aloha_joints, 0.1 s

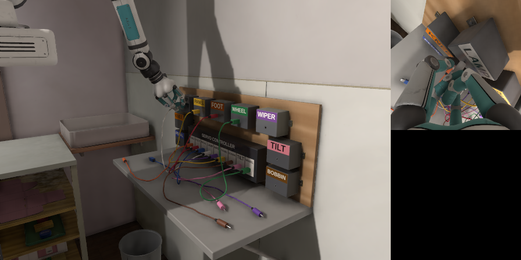R joints -27 52 105 62 -19 53, 653 224 226, 59 -2 -81, -2 -100 0, 23, tips 0 -18 147, -20 6 98, 12 16 147, -12 16 146, 9 3 130. Torso joints 970. Base. Camera 85 -833 415, 51 83 -24, 85 -53 -2
[-0.471, 0.902, 1.829, 1.080, -0.323, 0.924, 0.14, 0.000, -0.018, 0.147, -0.020, 0.006, 0.098, 0.012, 0.016, 0.147, -0.012, 0.016, 0.146, 0.009, 0.003, 0.130, 0.970, 0.000, 0.000, 0.000]

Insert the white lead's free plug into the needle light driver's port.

[-0.472, 0.902, 1.829, 1.081, -0.324, 0.921, 0.14, 0.000, -0.016, 0.147, -0.020, 0.006, 0.099, 0.012, 0.016, 0.147, -0.011, 0.015, 0.146, 0.009, 0.002, 0.130, 0.970, 0.000, 0.000, -0.001]
